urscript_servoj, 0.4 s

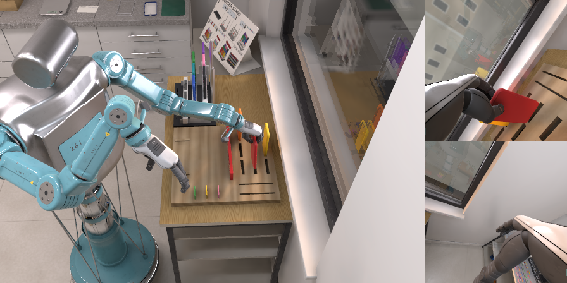R joints 96 6 -42 76 42 -115 44, 539 -73 606, 0 0 -100, 100 0 0, 96, tips 15 -12 123, 21 106 124, 4 106 125. L joints 23 29 -1 86 -2 -75 24, 517 492 199, -4 25 -97, -86 -50 -9, 0, tips 17 -43 122, 21 -56 122, 5 -54 124. Torso joints 461. Base. Camera 989 -552 1466, -36 56 -75, 84 54 0
servoj([1.6679, 0.1126, -0.7415, 1.3346, 0.7399, -2.0120, 0.7672]) # right
rq_move(0) # right
set_thumb([0.015, -0.012, 0.123]) # right
set_index([0.021, 0.106, 0.124]) # right
set_middle([0.004, 0.106, 0.125]) # right
servoj([0.4035, 0.4984, -0.0123, 1.5019, -0.0384, -1.3077, 0.4245]) # left
rq_move(255) # left
set_thumb([0.017, -0.043, 0.122]) # left
set_index([0.021, -0.056, 0.122]) # left
set_middle([0.005, -0.054, 0.124]) # left
set_torso([0.461])
set_base([0.000, 0.000, 0.0000])

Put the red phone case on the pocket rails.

servoj([0.1730, 0.5534, 0.2828, 1.8224, 0.3393, -1.4383, 0.3573]) # left
set_thumb([0.018, -0.048, 0.119]) # left
set_index([0.021, -0.052, 0.121]) # left
set_middle([0.004, -0.051, 0.122]) # left
